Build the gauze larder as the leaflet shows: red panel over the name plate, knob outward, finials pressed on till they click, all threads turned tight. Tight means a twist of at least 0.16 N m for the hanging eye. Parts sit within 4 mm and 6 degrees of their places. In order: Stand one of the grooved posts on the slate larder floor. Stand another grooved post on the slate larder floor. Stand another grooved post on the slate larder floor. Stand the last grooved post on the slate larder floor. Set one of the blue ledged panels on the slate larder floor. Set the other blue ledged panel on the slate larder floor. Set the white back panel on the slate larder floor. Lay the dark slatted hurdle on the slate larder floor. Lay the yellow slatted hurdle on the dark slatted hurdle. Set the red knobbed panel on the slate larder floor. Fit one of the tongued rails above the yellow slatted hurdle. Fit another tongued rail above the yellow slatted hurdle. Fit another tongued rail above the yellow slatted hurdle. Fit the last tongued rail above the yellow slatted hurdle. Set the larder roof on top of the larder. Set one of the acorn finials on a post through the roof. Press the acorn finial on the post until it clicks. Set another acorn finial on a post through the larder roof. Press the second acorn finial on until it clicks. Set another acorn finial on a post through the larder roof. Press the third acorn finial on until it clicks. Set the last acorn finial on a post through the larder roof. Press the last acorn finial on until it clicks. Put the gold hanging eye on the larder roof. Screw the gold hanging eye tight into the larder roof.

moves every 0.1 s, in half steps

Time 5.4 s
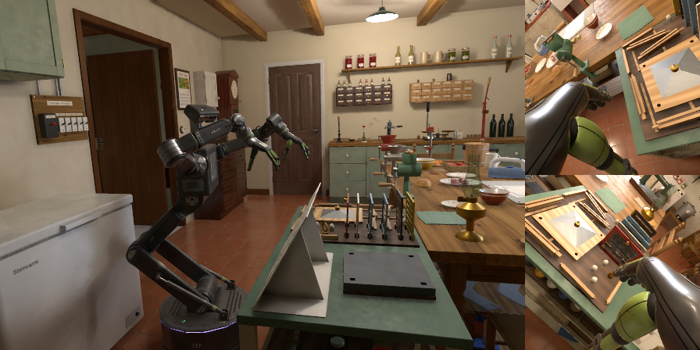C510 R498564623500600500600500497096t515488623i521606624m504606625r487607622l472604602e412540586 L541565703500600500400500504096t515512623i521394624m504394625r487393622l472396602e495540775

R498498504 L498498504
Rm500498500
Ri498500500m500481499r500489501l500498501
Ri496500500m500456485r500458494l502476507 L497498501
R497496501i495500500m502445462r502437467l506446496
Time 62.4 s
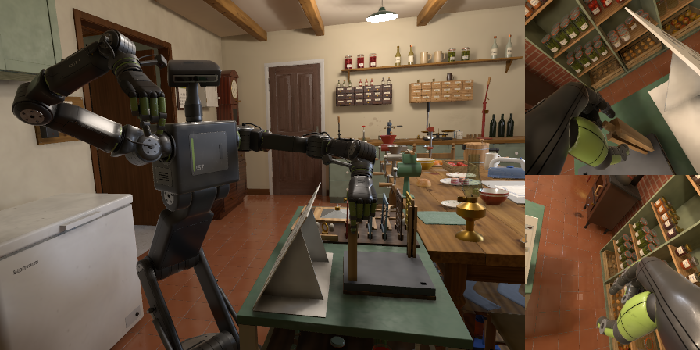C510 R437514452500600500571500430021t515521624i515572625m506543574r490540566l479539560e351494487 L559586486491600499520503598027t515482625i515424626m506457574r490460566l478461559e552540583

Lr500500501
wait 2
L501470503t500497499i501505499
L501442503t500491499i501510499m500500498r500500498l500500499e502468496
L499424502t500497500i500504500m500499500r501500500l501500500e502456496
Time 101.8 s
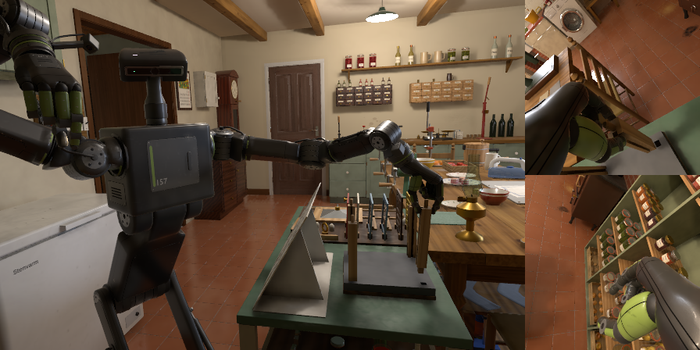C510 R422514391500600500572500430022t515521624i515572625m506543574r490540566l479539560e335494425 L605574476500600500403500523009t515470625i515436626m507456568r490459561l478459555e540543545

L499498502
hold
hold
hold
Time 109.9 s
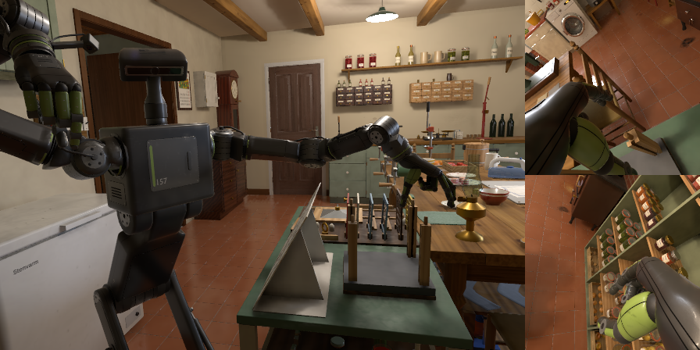C510 R422514391500600500572500430022t515521624i515572625m506543574r490540566l479539560e335494425 L605570476501600494403503523096t515512623i524394624m506394625r490460566l478461559e541542548

L500452521i500516501m500513500
L505460555504500502500i500512500m500511500
L509484591506500501500t500490500i500509500m500512500
L512508615509500500500t500488500i500512500m500512500
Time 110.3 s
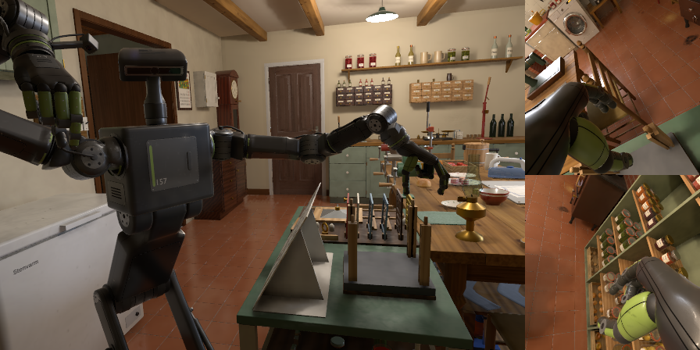C510 R422514391500600500572500430022t515521624i515572625m506543574r490540566l479539560e335494425 L607563486501600496403502523068t515493625i523412626m506410626r490460566l478461559e541539555

L512520622509500500500t500487500i500511500m500512500
L512526622509502500500t500489500i500511500m500512500
L510526621511502501500t500491500i500512500m500512500
L511524619511500501500t500491500i500512500m500513500
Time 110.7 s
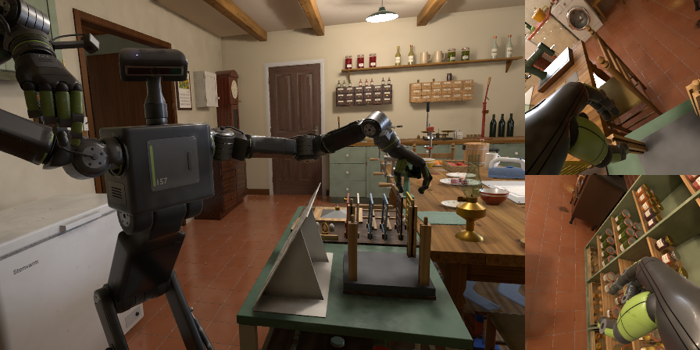C510 R422514391500600500572500430022t515521624i515572625m506543574r490540566l479539560e335494425 L610568513501600503403500524037t515479625i524427626m506426626r490460566l478461559e538541574

L510524618509500500500t500496499i500503499m500503499l501500500
L510526618509502500500t501484496i499508498m500508497r500500498l501500499
L510526621509502500500t500496499i500503499m500503499r500500499l501500500
L510524621509500500500t501489497i499508499m500507499r500500498l500500499
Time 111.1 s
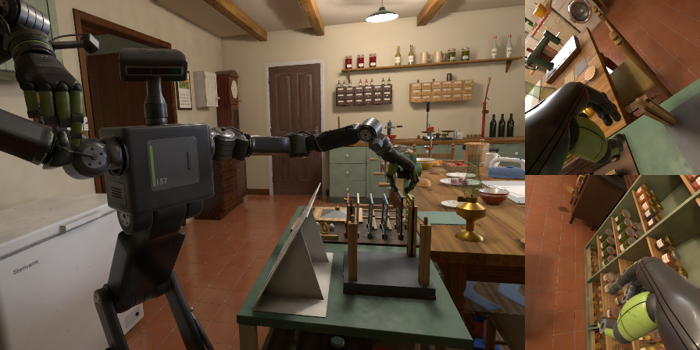C510 R422514391500600500572500430022t515521624i515572625m506543574r490540566l479539560e335494425 L612574538501600510403499524016t515466623i523437624m506435624r490460565l479461559e532539590

L511524619509500500500t500505502i501498501m500499502r500500501l500500501
L510524618509500500500t500497500i500501500m500501500r500499500l500501500
L511524619509500500500t499507502i501496501m500497501r500500501l500500501
L511524619509500500500
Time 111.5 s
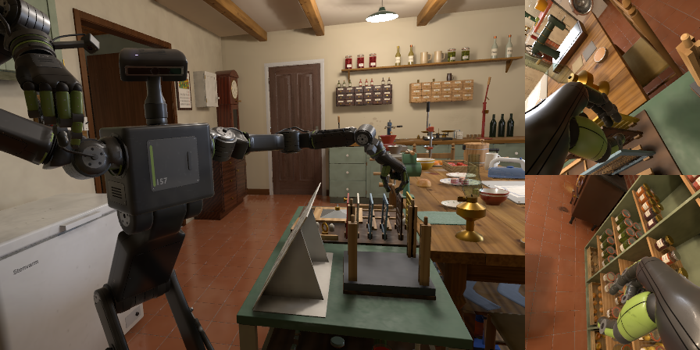C510 R422514391500600500572500430022t515521624i515572625m506543574r490540566l479539560e335494425 L615580564501599516403497524015t515467623i523437625m506436625r490460565l479461559e525535601

L511524617509502500500t500505501
L509522611509502500500
L508520600509500500500
L506514578507500499500
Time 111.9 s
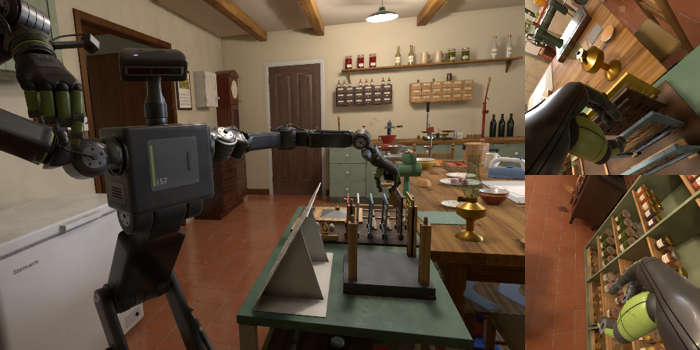C510 R422514392500600500572500430022t515521624i515572625m506543574r490540566l479539560e335494425 L618586588500597523403494525022t515472624i524435625m506434625r490460566l478461559e522532605

L504508552505500498500
L500502525
L498500508
hold
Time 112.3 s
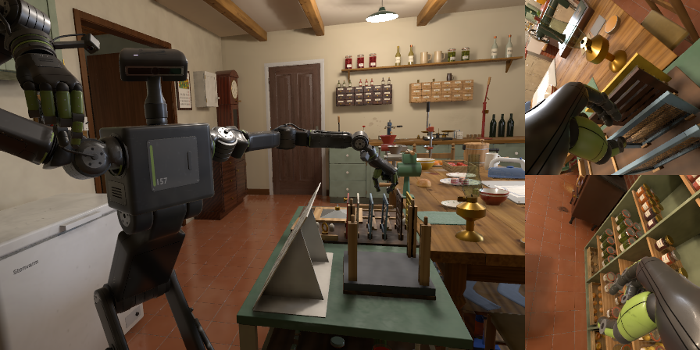C510 R422514392500600500572500430022t515521624i515572625m506543574r490540566l479539560e335494425 L619587596501597525403495525022t515472624i524435625m506434625r490460566l478461559e521532606

hold
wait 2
L497496496
hold
hold
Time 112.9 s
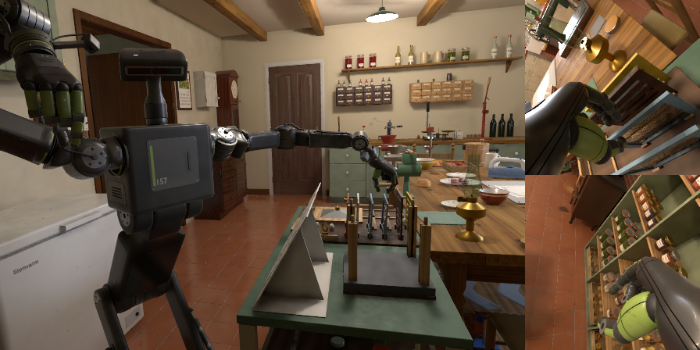C510 R422514391500600500572500430022t515521624i515572625m506543574r490540566l479539560e335494425 L619587595501597525403495525022t515472624i524435625m506434625r490460566l478461559e521532606

hold
L501520498
L505542498497502501500
L504548497
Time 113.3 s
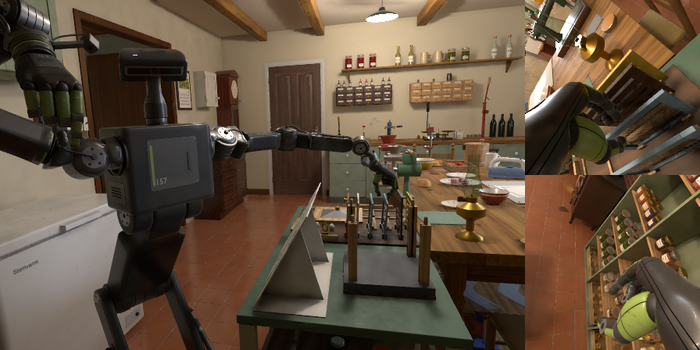C510 R422514391500600500572500430022t515521624i515572625m506543574r490540566l479539560e335494425 L619593595500597524403494525022t515472624i524435625m506434625r490460566l478461559e522533605

L501540498
L498522499
L498504499
hold
hold
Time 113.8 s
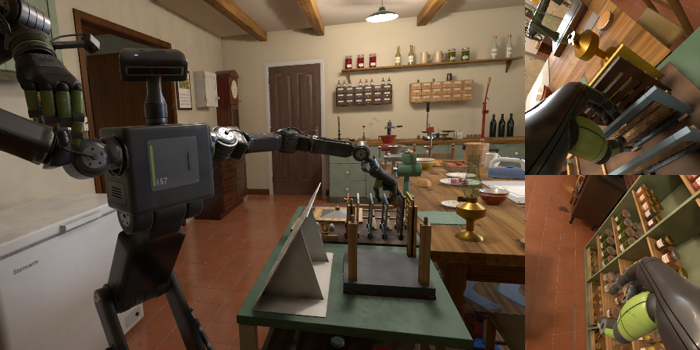C510 R422514391500600500572500430022t515521624i515572625m506543574r490540566l479539560e335494425 L620598595501597524403494525022t515472624i524435625m506434625r490460566l478461559e523535604

Lt500494500i500505500m500505500
hold
Li500505500m500505500
Lt500495500i500505500m500505500
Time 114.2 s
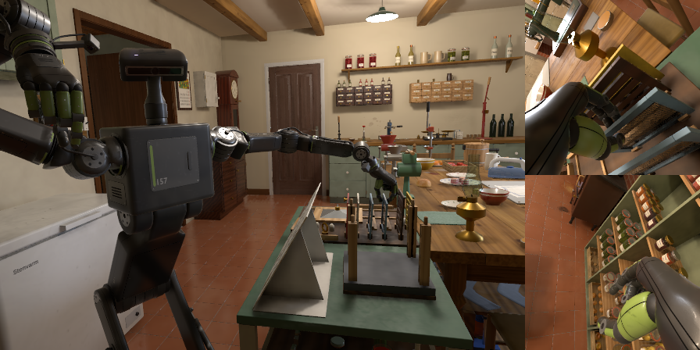C510 R422514391500600500572500430022t515521624i515572625m506543574r490540566l479539560e335494425 L620598595501597524403494525012t515466624i524439625m506439625r490460566l478461559e523535604

Lt500496500i500505500m500505500
Lt500496500i500505500m500505500
Lt500495500i500506500m500505500
Lt499500500i500504500m500505500
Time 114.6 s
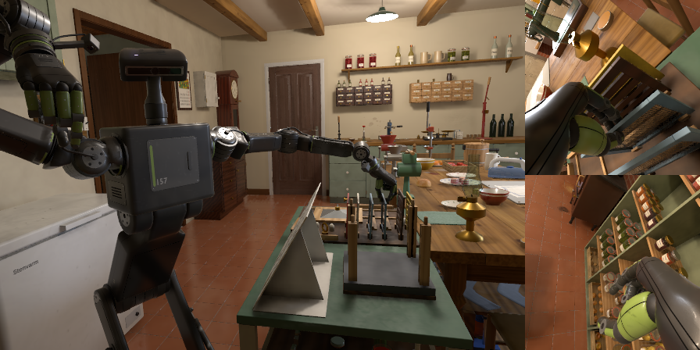C510 R422514391500600500572500430022t515521624i515572625m506543574r490540566l479539560e335494425 L620597595501597524403494525003t515463625i524445626m507445626r490460566l478461559e523535604

L498498499t500496498i499502499m500501499
Lt501491497i499503498m499502498r500500498l501500499
Lt501485495i498504498m499503497r500500497l501500497
Lt501487496
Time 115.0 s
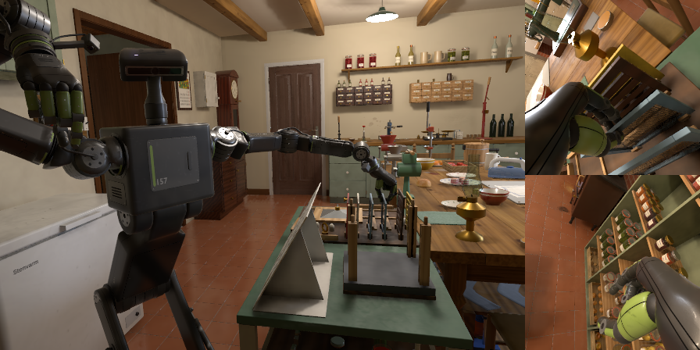C510 R422514391500600500572500430022t515521624i515572625m506543574r490540566l479539560e335494425 L620598595501597524403494525002t515462624i524445626m506445625r490460564l479461557e523535604

Li499506498m500505498r500500497l501500497
Lr500500497
Ll500500498
Lr500500497l500500498
hold
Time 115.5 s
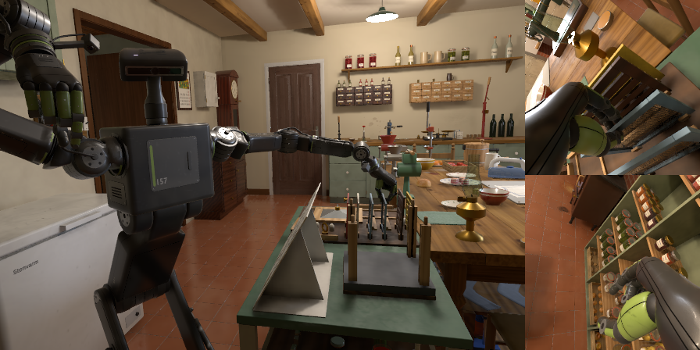C510 R422514391500600500572500430022t515521624i515572625m506543574r490540566l479539560e335494425 L620598595501597524403494525002t515462624i524445626m506445625r490460560l479461554e523535604

L498492499r500499497l500499498
L498472499
L498448499
L498428499r500499499l500499498
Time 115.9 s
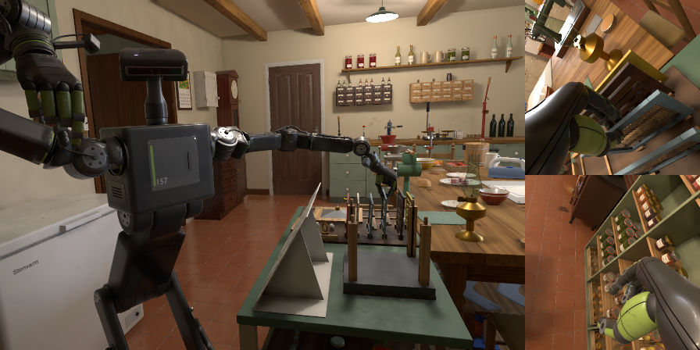C510 R422514392500600500572500430022t515521624i515572625m506543574r490540566l479539560e335494425 L620591595501597524403494525002t515462624i524445626m506445625r490459558l478460552e522534604

L496414498
L496394498500502500500
L495376493500504500500r500499499l500499500
L485372472500518500500
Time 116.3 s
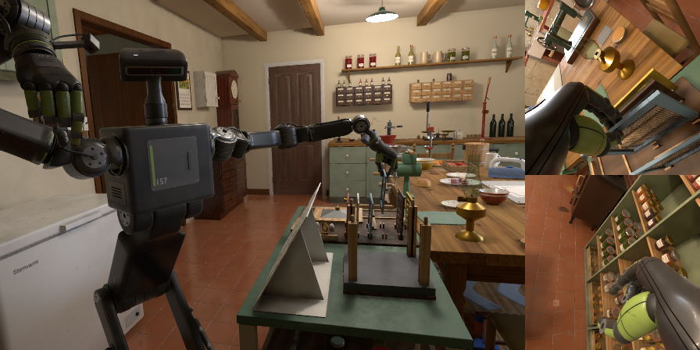C510 R422514392500600500572500430022t515521624i515572625m506543574r490540566l479539560e335494425 L619568594502597524404495528002t515462624i524445626m506445625r490458556l478458551e522532604

L474382446501534498500
L461406420502552496500
L451428400501566498500
L446444388501574498500
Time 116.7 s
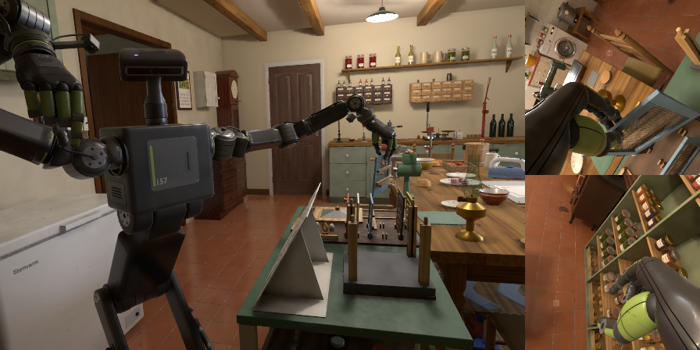C510 R422514391500600500572500430022t515521624i515572625m506543574r490540566l479539560e335494425 L611549576513597522423496564002t515462624i524445626m506445625r490458556l478458551e523530604

L446450383499576497500e512500486
Re500498500 L446452383499576497500e519498476
L448452384497578496500
L446452383497578496500
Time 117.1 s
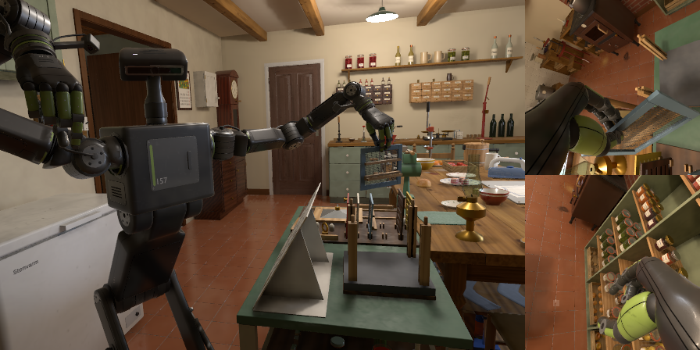C510 R422514391500600500572500430022t515521624i515572625m506543574r490540566l479539560e335494425 L602540554525596512463498593002t515462624i524445626m506445625r490458556l478458551e526530599

L447456386496576498500
L452470391496572500500
L458488403496564500500
L472518438498542499500
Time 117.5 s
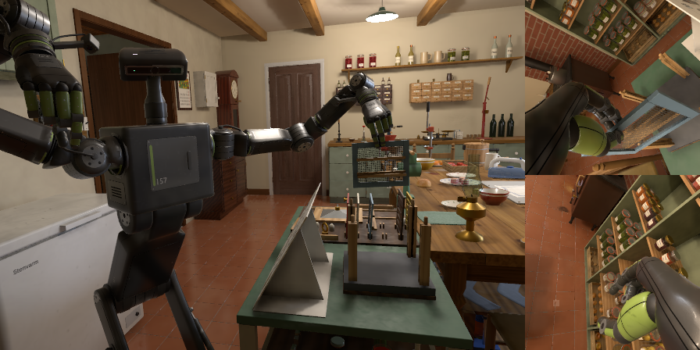C510 R422514391500600500572500430022t515521624i515572625m506543574r490540566l479539560e335494425 L592534529529596494518500598002t515462624i524445626m506445625r490458556l478458551e534531586

L486538475500518500500
L493530496
hold
hold
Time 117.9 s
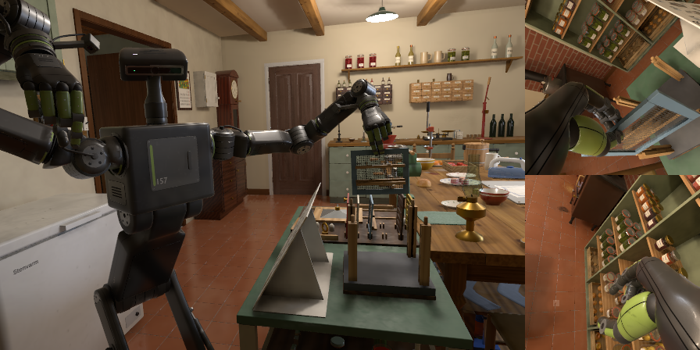C510 R422514391500600500572500430022t515521624i515572625m506543574r490540566l479539560e335494425 L591540528528596494523500597002t515462624i524445626m506445625r490458556l478458551e534533587

hold
L499508493498500499500
L498516490499498497500
L498522495499498497500
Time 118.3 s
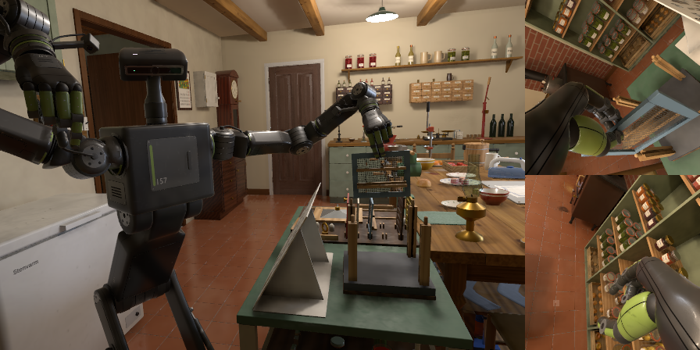C510 R422514391500600500572500430022t515521624i515572625m506543574r490540566l479539560e335494425 L591542526529595493522500598002t515462624i524445626m506445625r490458556l478458551e533534587

L498520499
L499518502
L497514501
L498508499
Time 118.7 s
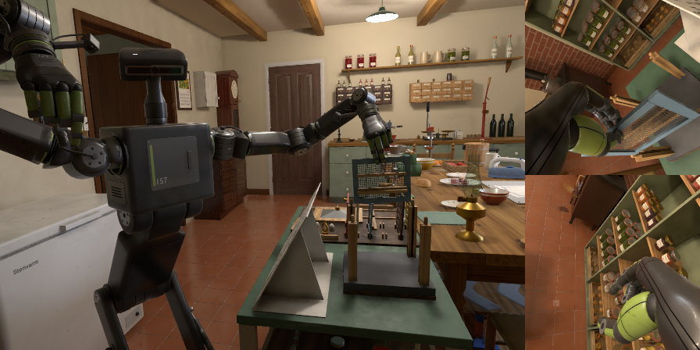C510 R422514391500600500572500430022t515521624i515572625m506543574r490540566l479539560e335494425 L591546526530595493522501598002t515462624i524445626m506445625r490458556l478458551e532535590

hold
hold
hold
Lt502489497i498507498m499506497r499499499
hold
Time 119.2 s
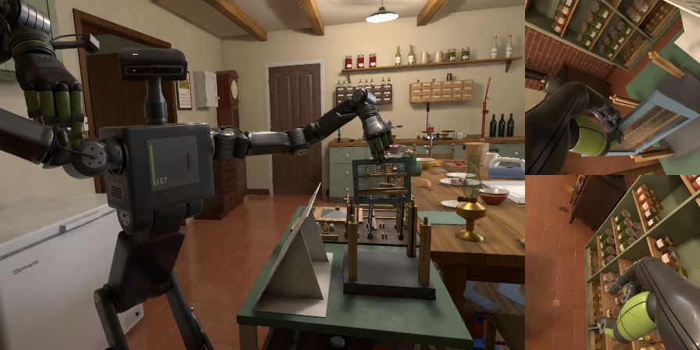C510 R422514391500600500572500430022t515521624i515572625m506543574r490540566l479539560e335494425 L591547526529595493522501598002t515462624i524445626m506445625r490458556l478458551e532535590

L496496503
hold
hold
hold
L495496504
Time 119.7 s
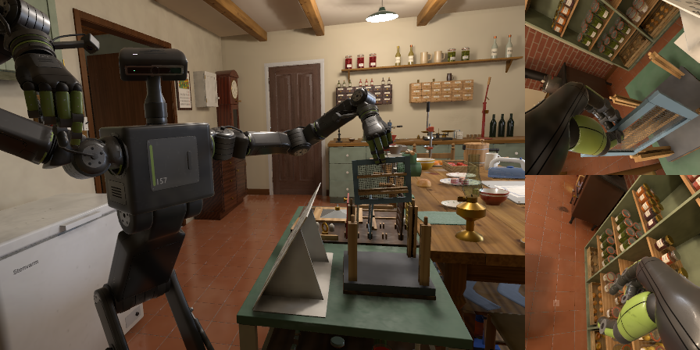C510 R422514391500600500572500430022t515521624i515572625m506543574r490540566l479539560e335494425 L591547526529595493522501598002t515462625i524446626m506445625r490457556l478458551e532535590

L494496508
hold
L496496503
hold
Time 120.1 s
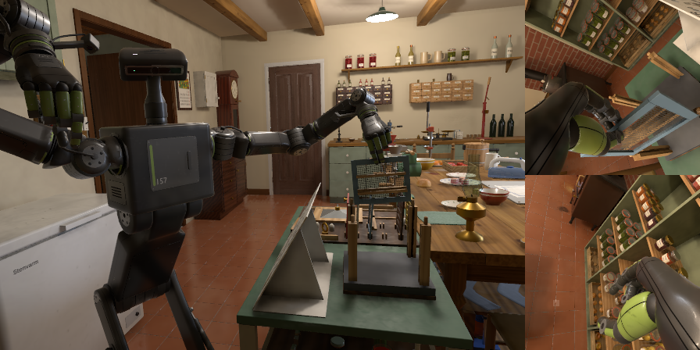C510 R422514391500600500572500430022t515521624i515572625m506543574r490540566l479539560e335494425 L590546527530595493522501598002t515462625i524446626m506445625r490457556l478458551e532535591

hold
L495500502
L493506501
L493508501
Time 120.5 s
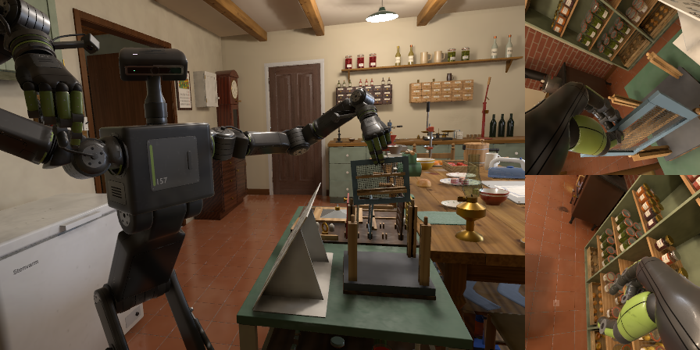C510 R422514391500600500572500430022t515521624i515572625m506543574r490540566l479539560e335494425 L590547527529595493522500598002t515462625i524446626m506445625r490457556l478458551e531535592

L495508502
hold
hold
hold
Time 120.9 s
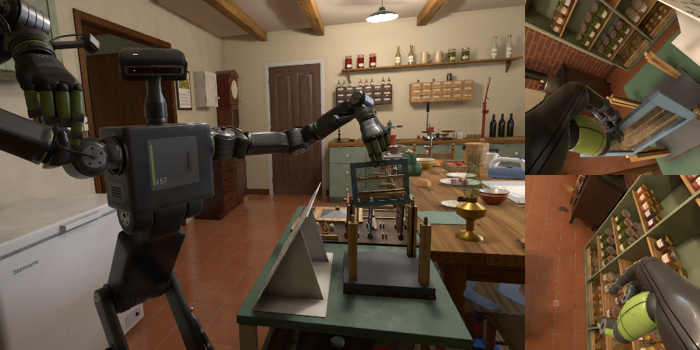C510 R422514391500600500572500430022t515521624i515572625m506543574r490540566l479539560e335494425 L590549527529595493522501598002t515462625i524446626m506445625r490457556l478458551e531535593

L500498500502500501500
L503498499503500504500
L505498498502500505500
L504498497500500504500
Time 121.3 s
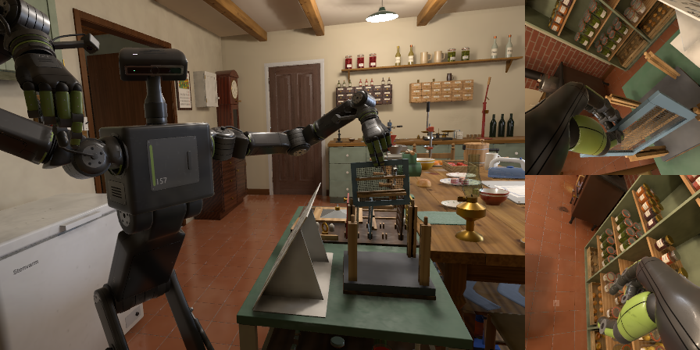C510 R422514391500600500572500430022t515521624i515572625m506543574r490540566l479539560e335494425 L591549527527596494522500598002t515462625i524446626m506445625r490457556l478458551e532536590

L501498498
hold
hold
hold
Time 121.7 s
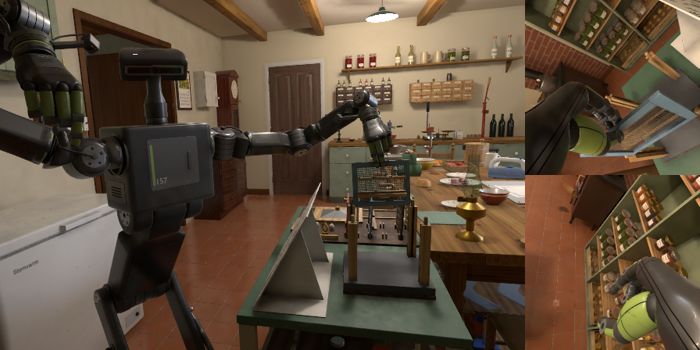C510 R422514391500600500572500430022t515521624i515572625m506543574r490540566l479539560e335494425 L591549527526596494522500598002t515462625i524446626m506445625r490457556l478458551e532536589

L497500501
L496504503
L496508503
L497506501
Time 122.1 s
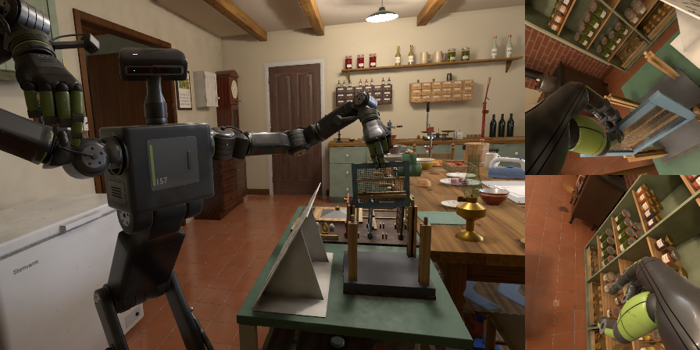C510 R422514391500600500572500430022t515521624i515572625m506543574r490540566l479539560e335494425 L591550527526596494521500598002t515462625i524446626m506445625r490457556l478458551e532536590

L497502501
hold
hold
hold
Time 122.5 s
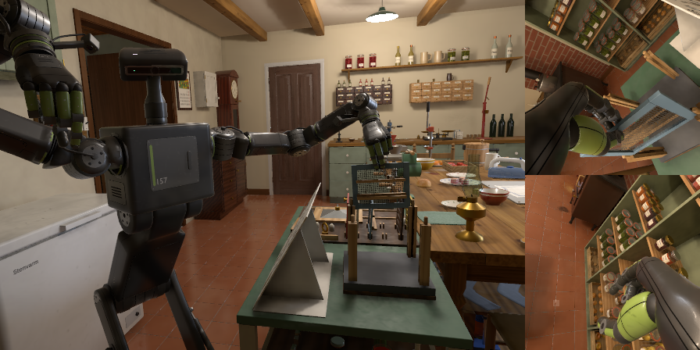C510 R422514391500600500572500430022t515521624i515572625m506543574r490540566l479539560e335494425 L591551527526596494522500598002t515462625i524446626m506445625r490457556l478458551e532536591

L502512501501500503500
L505526503499500506500
L506534501499502506500
L505532503497502505500t501489496i498507497m500505498
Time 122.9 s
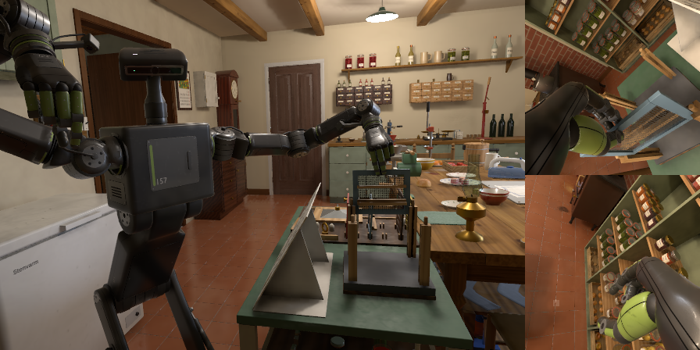C510 R422514391500600500572500430022t515521624i515572625m506543574r490540566l479539560e335494425 L592557527523597493522502597002t515462625i524446626m506445625r490457556l478458551e532537590

L504536502498500504500
L501542503499500502500e494504511
L497552501e493504514
L497558501e493504514
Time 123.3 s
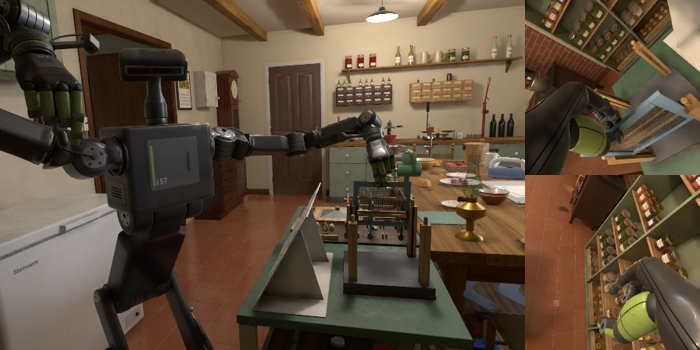C510 R422514391500600500572500430022t515521624i515572625m506543574r490540566l479539560e335494425 L593568527521598493522503597002t515462624i523446626m506445625r490457556l478458551e531539592

L497556501e492510511
L497544501e493508510
L497524501
hold
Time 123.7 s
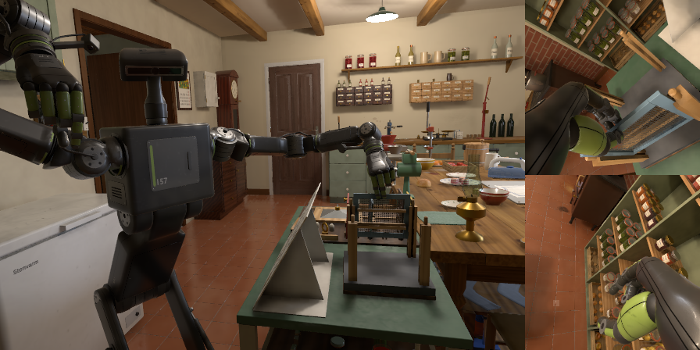C510 R422514391500600500572500430022t515521624i515572625m506543574r490540566l479539560e335494425 L593576527521597493522503597002t515462624i523446626m506445625r490457556l478458551e530540594

hold
hold
L497526501
L496554498499498502500
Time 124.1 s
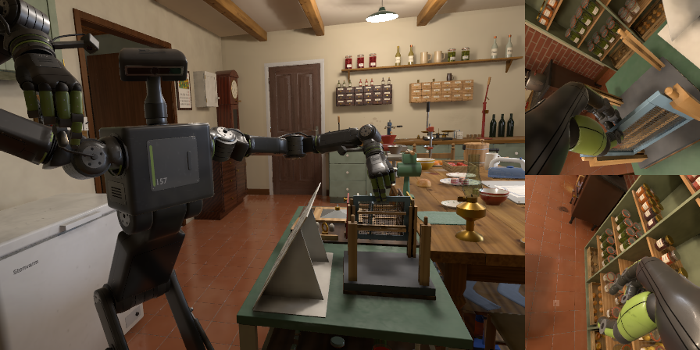C510 R422514391500600500572500430022t515521624i515572625m506543574r490540566l479539560e335494425 L592580527521598493522503597002t515462624i523446626m506445625r490457556l478458551e529541594

L496558500
L497548501500500500500
L497536501
L497528501
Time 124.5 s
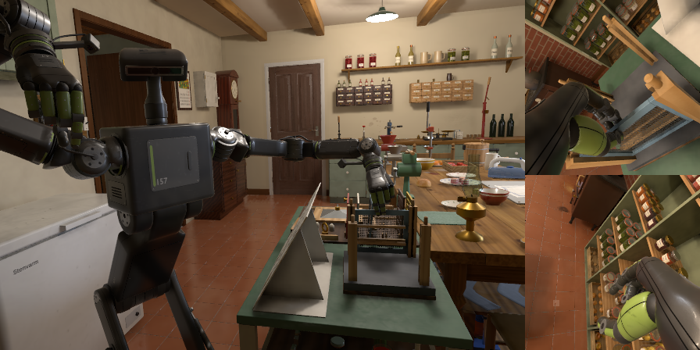C510 R422514391500600500572500430022t515521624i515572625m506543574r490540566l479539560e335494425 L592590527520598492522503598002t515462624i523446626m506445625r490457556l478458551e529543594

L497514501
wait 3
Lt501494499i499503499m500503499
Lt501500500i500501500m500501500
Lt500502500i500498500m500498500
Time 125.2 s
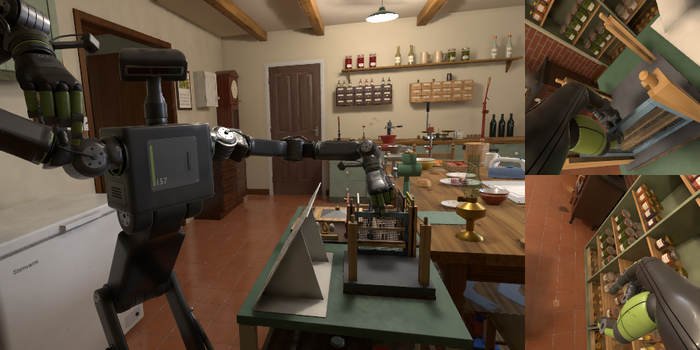C510 R422514391500600500572500430022t515521624i515572625m506543574r490540566l479539560e335494425 L592591527521598492522503598004t515463625i523445626m506445626r490457556l478458551e529544594

Lt500504500i500496500m500496500
Lt500509499i500488500m500489499r500501502l500501501
Li500490500m500491500r501503503l501502505
Lt500505500i500494500r500502506l500501503
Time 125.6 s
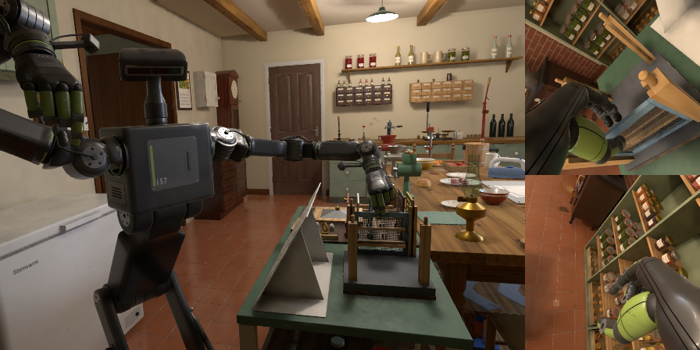C510 R422514391500600500572500430022t515521624i515572625m506543574r490540566l479539560e335494425 L592591527520598493522503598022t515471624i523435626m506435625r490459558l478460554e529544594

Lr500501504l501502505
Ll501501504
Lr500500502
Lr500500502
Lr500500502l500500502
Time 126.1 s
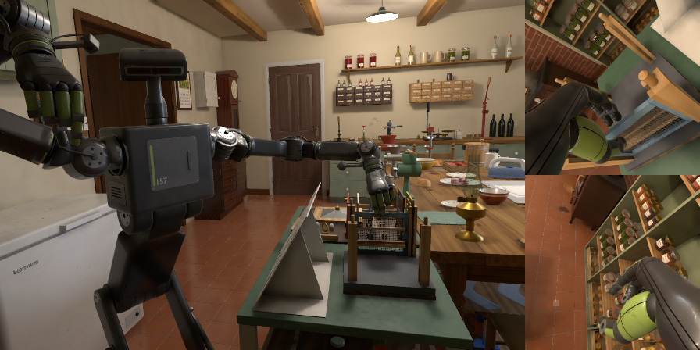C510 R422514391500600500572500430022t515521624i515572625m506543574r490540566l479539560e335494425 L592591527520598492522503598023t515472625i523435626m506434625r490460563l479461558e529544594

Lr500500502
L499482502r500500502
L499454502r500500502
L502442513502492501500
